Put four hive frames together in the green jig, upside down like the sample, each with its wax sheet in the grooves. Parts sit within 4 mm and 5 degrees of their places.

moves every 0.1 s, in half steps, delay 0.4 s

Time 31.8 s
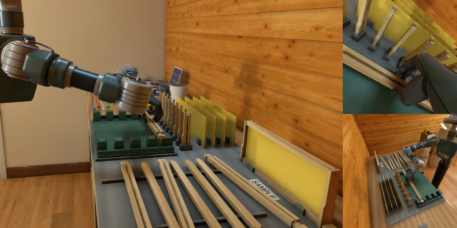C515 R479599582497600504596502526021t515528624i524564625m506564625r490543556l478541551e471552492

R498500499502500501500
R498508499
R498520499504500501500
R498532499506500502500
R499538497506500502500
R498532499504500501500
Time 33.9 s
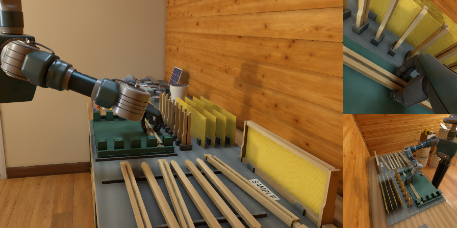C515 R479609582495600508596502526025t515525625i523565625m506564624r490543556l478541551e470557489

R497458501m500504500r500500504l500500503
R497436501i500499500m500496500r500500502l500500502
R496416501m500493501r500500502l500500502
R498406499t500501500m500495500l501499502e512454502
R498400499r500500502e512446508
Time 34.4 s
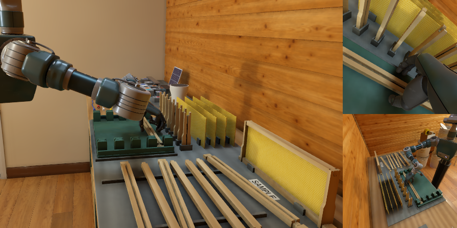C515 R479607582495600508596502526055t515513625i523581625m506586625r490541562l479540556e470556489

R497398501e511450506
R495398503e508450513
R497400501
R497412501
R497428501
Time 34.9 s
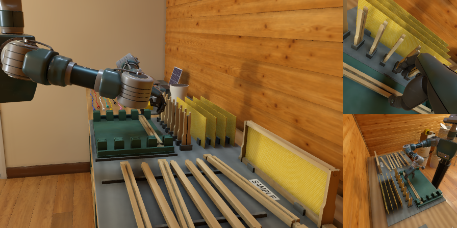C515 R479585582496600508597502526052t515513625i523580626m506580625r490541565l479539559e473546490

R497450501
R496468501
R496486501
hold
hold
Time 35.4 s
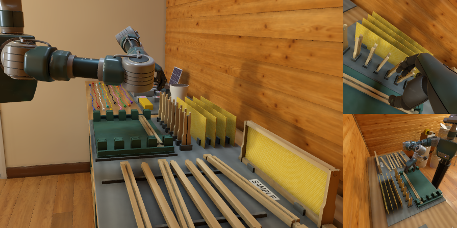C515 R479561582496600508597502526052t515513625i523580626m506580625r490541566l479539559e474535493

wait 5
R497500501 B499502500
B497506499
B495508498
R493498502500500500500
hold
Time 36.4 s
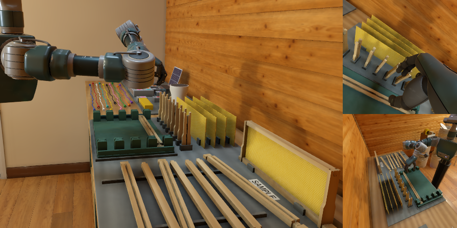C515 R479557582496600508597502526052t515513625i523580626m506580625r490541566l479539559e474533494

hold
hold
hold
hold
R496498501
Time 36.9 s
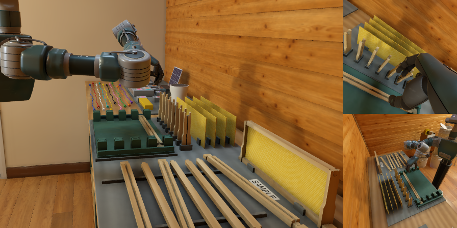C515 R476557584496600508597502526052t515513625i523580626m506580625r490541566l479539559e472533495

R504500495498500499500
R519504485496498501500
R540506473491496503500e500488466
R561506454486494506500e499478456
R580506433483492507500e498476441
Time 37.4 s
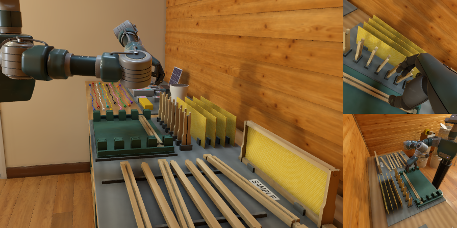C515 R477557583495600508597502526052t515513625i523580626m506580625r490541566l479539559e472533495

R597506414485490508500
R610502392487490508500
R615498371491490510500
R617492353496490507500
R614490335501490504500
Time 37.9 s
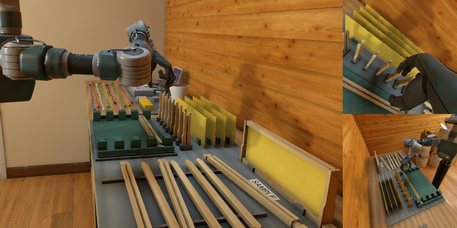C515 R490559573491600498595509529052t515513625i523580626m506580625r490541566l479539559e472529486

R606488322506492500500
R591486313509494497500
R578488311511496491500
R562490318511498487500
R546494332509502486500
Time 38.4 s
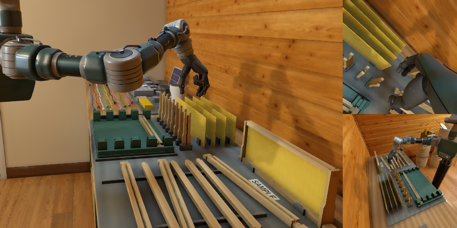C515 R521558537484598491591518537052t515513625i523580626m506580625r490541566l479539559e466530463

R530496354507502485500
R518498384504502487500
R509500419501502490500
R503500457500502494500
R499500485
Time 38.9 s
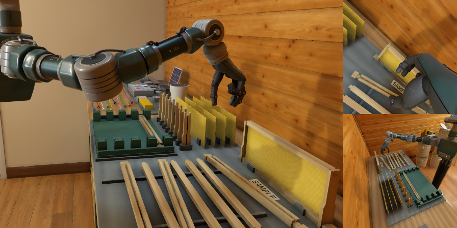C515 R542556488492600500591508540052t515513625i523580626m506580625r490541566l479539559e454531442

hold
hold
hold
hold
hold
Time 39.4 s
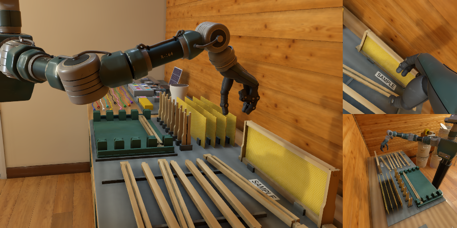C515 R546556468499600502592500539052t515513625i523580626m506580625r490541566l479539559e448531435

R496498501
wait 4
R498498506
R501500511502500501500e508494507
R505502518502498501500
R508502521
R510502520
R510498516
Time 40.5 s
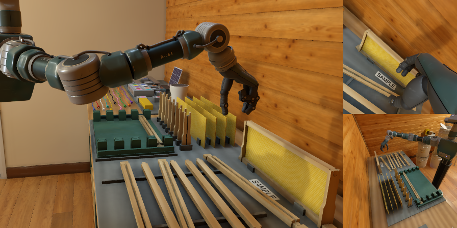C515 R545556469499600502592500539052t515513625i523580626m506580625r490541566l479539559e448531435

R509496511
R506496506
R505494504498502499500
hold
R497496501
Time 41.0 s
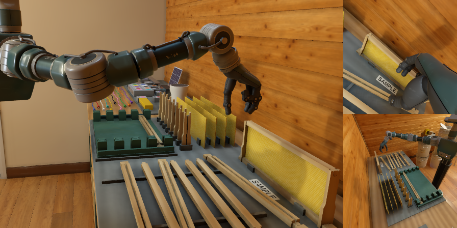C515 R549557473499600503592500540052t515513625i523580626m506580625r490541566l479539559e452531439

R496498499
hold
hold
R497488501
R497480501
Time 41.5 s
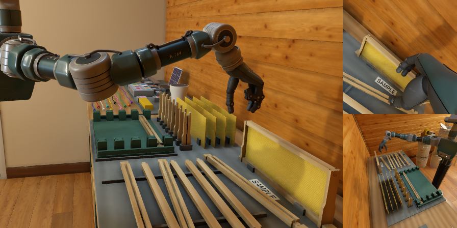C515 R550556474499600502592500539052t515513625i523580626m506580625r490541566l479539559e453531441

R499482504
R503490505
R513504511
R521516513
R517518512
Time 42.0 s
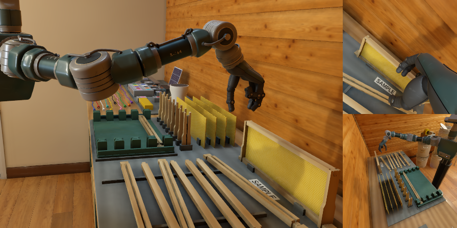C515 R551554474499600502592500539052t515513625i523580626m506580625r490541566l479539559e454530441

R508516507501500498500
R501524503
R497540501
R497562501
R497576501
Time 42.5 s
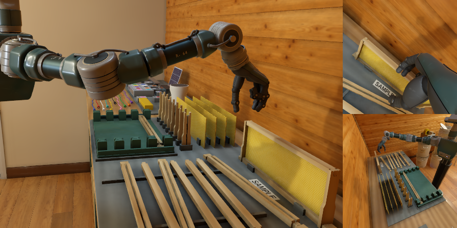C515 R555556476499600502592500539052t515513625i523580626m506580625r490541566l479539559e457531446

R497580501
R496578501
R496576501
R497574501
R497572503e502518507
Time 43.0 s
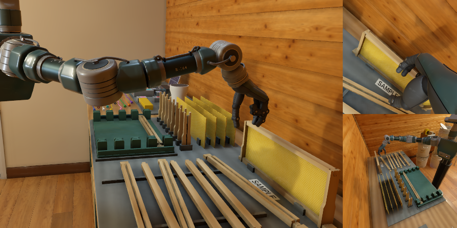C515 R556569476499600502592500539052t515513625i523580626m506580625r490541566l479539559e456535444

R495570503
R496566499
R496560499
R497544501
R495528503
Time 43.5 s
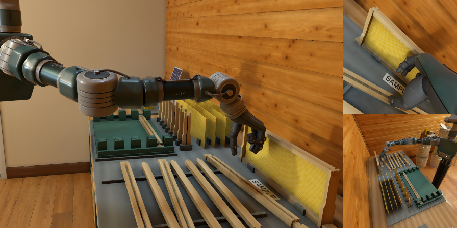C515 R556590477499600503592500539052t515513625i523580626m506580625r490541566l479539559e454541444

R495512503
hold
hold
hold
hold
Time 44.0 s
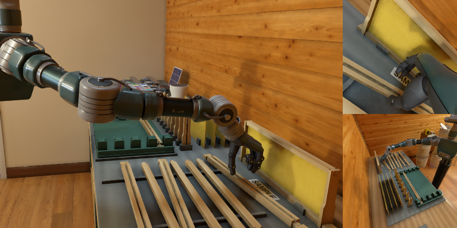C515 R556604476499600503592499539052t515513625i523580626m506580625r490541566l479539559e454546445

hold
R497496501
hold
R497496501
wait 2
R495486503
R496470501
R497444501
R497422501
R497402501
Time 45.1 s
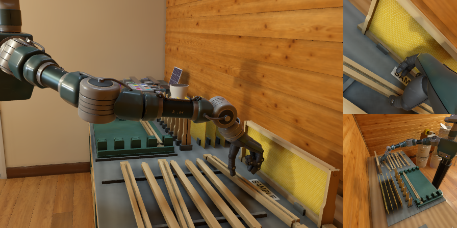C515 R556605476499600503592500539052t515513625i523580626m506580625r490541566l479539559e455546446

R496390501
R496384501
R497386501e511460510
R497396503e518462516
R496412501
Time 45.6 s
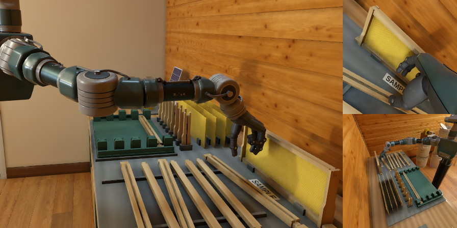C515 R556586477500600503592499539052t515513625i523580626m506580625r490541566l479539559e454541444

R496438501
R497462501
R497482503
hold
R496498501
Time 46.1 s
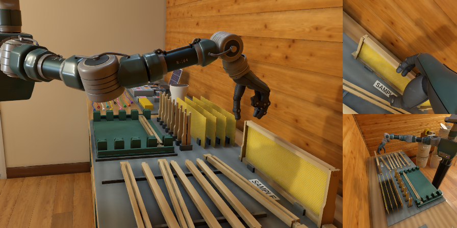C515 R556560476500600503592499539052t515513625i523580626m506580625r490541566l479539559e457532446

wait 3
R496498501
R494492498
R490486493499500497500e497488491
R485480489497500495500
R480480483496500494500
R477486480
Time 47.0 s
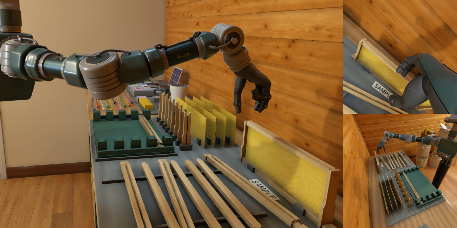C515 R556556476500600502592500539052t515513625i523580626m506580625r490541566l479539559e457530447

R476496478499502497500
R473504479
R474508481502502501500
R479508487
R487506496501502503500
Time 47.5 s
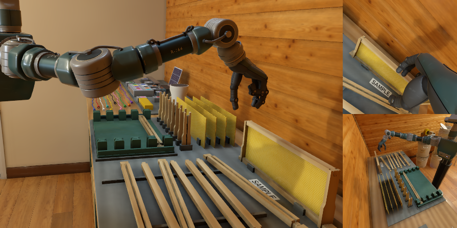C515 R552553472503600500592498539052t515513625i523580626m506580625r490541566l479539559e454529442

hold
Re496474494
hold
hold
hold
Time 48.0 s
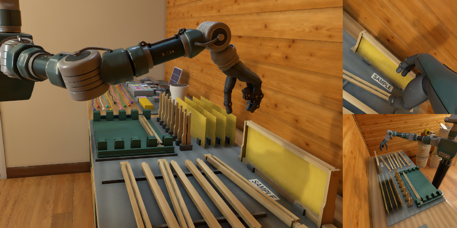C515 R548555468502600501593498537052t515513625i523580626m506580625r490541566l479539559e449529436

R496498501
hold
R496500501
hold
Re494476494
R496498501
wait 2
R497496503
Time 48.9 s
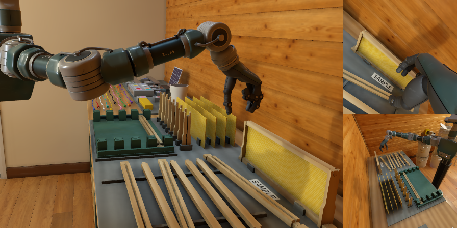C515 R548555468502600501593498537052t515513625i523580626m506580625r490541566l479539559e449529436

R496496505
R496496505501498498500
Re499478497
R497498501
R496498501
R496500499
R495500496500502500500
Re499474497
